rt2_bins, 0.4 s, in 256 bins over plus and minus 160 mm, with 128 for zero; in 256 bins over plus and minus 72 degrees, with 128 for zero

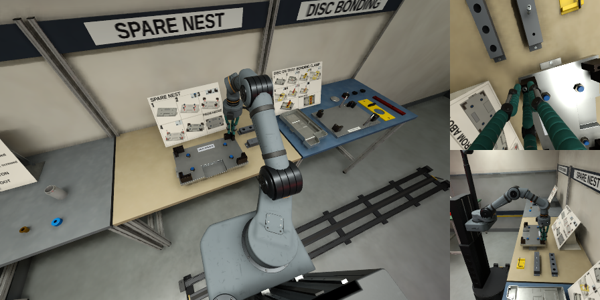R 653 -86 106, 0 0 -100, -86 -50 0, 19. Base. Head -17 52. Camera 12 147 785, 59 -18 -78, -29 -96 0

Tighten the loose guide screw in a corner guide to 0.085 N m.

0 128 128 128 128 128 89 254 128 128 128 128 128
